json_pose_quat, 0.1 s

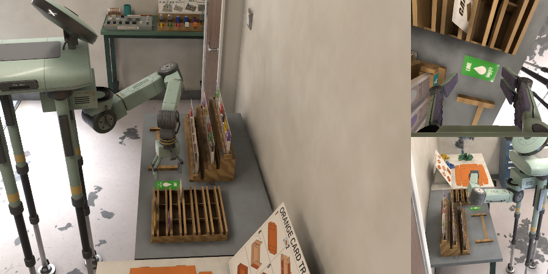R 468 -230 64, 0 0 -100, -100 -9 0, 87. Base. Camera 222 -1566 1108, 24 81 -54, 97 -26 4
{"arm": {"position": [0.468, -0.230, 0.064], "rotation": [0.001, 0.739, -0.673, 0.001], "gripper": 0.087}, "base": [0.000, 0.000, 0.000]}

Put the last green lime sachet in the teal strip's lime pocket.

{"arm": {"position": [0.474, -0.230, 0.067], "rotation": [0.001, 0.833, -0.553, 0.001], "gripper": 0.069}}
